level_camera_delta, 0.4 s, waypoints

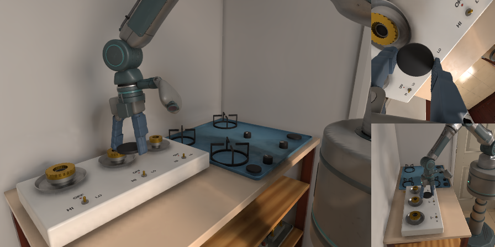R -128 249 607, 11 99 -5, 90 -12 -42, 73. Base. Camera 387, -1 28 96, 100 3 0

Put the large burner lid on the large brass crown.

R358485436500450501497 B500500500
